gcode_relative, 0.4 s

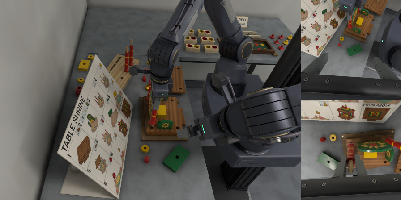R 419 60 980, 0 0 -100, 0 -100 0, 19. L 333 275 1125, 17 -50 -85, -95 -31 0, 110. Base. Camera 532 621 1587, -11 -69 -72, -99 6 10

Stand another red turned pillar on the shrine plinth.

T1 G91 G1 X-0.4 Y0.8 Z-8.1 A0.0 B0.0 C0.0 S0.4
